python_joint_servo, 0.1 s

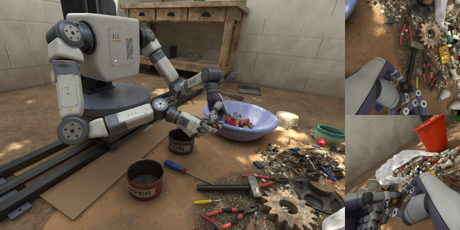R joints 22 20 -52 105 -30 -53 136, 593 -3 238, 62 69 -37, 76 -65 5, 20, tips 22 24 125, 15 73 125, 6 45 62, -10 43 56, -22 42 51. L joints 36 13 -30 95 36 -86 114, 606 14 249, 13 -86 -49, -44 -50 75, 12, tips 14 -27 124, 15 -63 125, 6 -45 62, -10 -43 56, -22 -41 51. Torso joints 40. Base. Camera 764 -627 577, -45 79 -42, 86 51 5
right.servo_j([0.382, 0.357, -0.912, 1.837, -0.528, -0.922, 2.379])
right.gripper.move(0.020)
right.move_thumb(0.022, 0.024, 0.125)
right.move_index(0.015, 0.073, 0.125)
right.move_middle(0.006, 0.045, 0.062)
right.move_ring(-0.010, 0.043, 0.056)
right.move_little(-0.022, 0.042, 0.051)
left.servo_j([0.620, 0.223, -0.528, 1.657, 0.636, -1.509, 1.997])
left.gripper.move(0.012)
left.move_thumb(0.014, -0.027, 0.124)
left.move_index(0.015, -0.063, 0.125)
left.move_middle(0.006, -0.045, 0.062)
left.move_ring(-0.010, -0.043, 0.056)
left.move_little(-0.022, -0.041, 0.051)
torso.move(0.040)
base.move(0.000, 0.000, 0.000)

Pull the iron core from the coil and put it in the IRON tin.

right.servo_j([0.368, 0.373, -0.910, 1.844, -0.521, -0.926, 2.381])
right.gripper.move(0.005)
right.move_thumb(0.018, 0.056, 0.113)
right.move_index(0.020, 0.043, 0.115)
right.move_ring(-0.010, 0.044, 0.055)
left.servo_j([0.632, 0.234, -0.510, 1.658, 0.642, -1.507, 1.990])
left.gripper.move(0.000)
left.move_thumb(0.019, -0.060, 0.111)
left.move_index(0.021, -0.033, 0.111)
left.move_ring(-0.010, -0.042, 0.056)
left.move_little(-0.021, -0.041, 0.052)
